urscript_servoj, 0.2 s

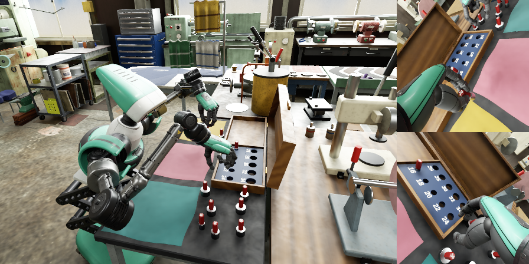R joints 119 61 -53 106 85 -93 24, 583 -232 97, 3 0 -100, 94 34 3, 36, tips 15 21 124, 24 72 125, 7 72 125, -10 40 66, -21 39 59. L joints 140 45 -72 113 99 -83 35, 501 50 112, -1 -1 -100, -78 62 0, 5, tips 14 -34 124, 24 -52 125, 6 -57 125, -10 -43 56, -22 -42 51. Torso joints 37. Base. Camera 643 -932 606, -16 87 -47, 99 16 -3
servoj([2.0743, 1.0560, -0.9225, 1.8538, 1.4854, -1.6148, 0.4199]) # right
rq_move(160) # right
set_thumb([0.015, 0.021, 0.124]) # right
set_index([0.024, 0.072, 0.125]) # right
set_middle([0.007, 0.072, 0.125]) # right
set_ring([-0.010, 0.040, 0.066]) # right
set_little([-0.021, 0.039, 0.059]) # right
servoj([2.4454, 0.7925, -1.2558, 1.9717, 1.7366, -1.4526, 0.6175]) # left
rq_move(241) # left
set_thumb([0.014, -0.034, 0.124]) # left
set_index([0.024, -0.052, 0.125]) # left
set_middle([0.006, -0.057, 0.125]) # left
set_ring([-0.010, -0.043, 0.056]) # left
set_little([-0.022, -0.042, 0.051]) # left
set_torso([0.037])
set_base([0.000, 0.000, 0.0000])

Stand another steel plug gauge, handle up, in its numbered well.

servoj([2.0573, 1.1548, -0.9032, 1.8411, 1.5466, -1.6083, 0.3090]) # right
set_middle([0.006, 0.072, 0.125]) # right
set_ring([-0.010, 0.040, 0.065]) # right
servoj([2.4462, 0.6968, -1.2893, 1.8958, 1.6768, -1.4229, 0.6452]) # left
rq_move(255) # left
set_thumb([0.015, -0.047, 0.120]) # left
set_index([0.022, -0.046, 0.123]) # left
set_middle([0.005, -0.049, 0.121]) # left
set_little([-0.021, -0.041, 0.052]) # left
set_torso([0.038])
